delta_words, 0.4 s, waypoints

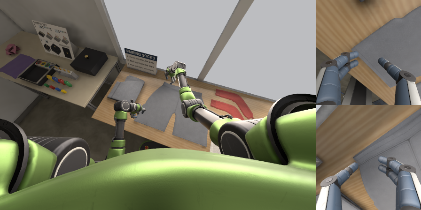R 108 812 616, 0 100 0, 64 0 -76, 46, tips 0 -32 145, 12 31 147, -12 31 147. L -155 814 280, -1 100 0, 91 1 42, 45, tips 0 32 146, 12 -31 146, -12 -31 146. Base. Head -5 66. Camera 1703, 0 91 41, 100 0 0

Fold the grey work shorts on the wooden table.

R left 16 down 72 away 3 tipaway 0 close 1t500500500i500500500m500500500 L left 7 down 72 near 8 cw 1 open 1t500500500i500500500m500500500 B500500500 E500500
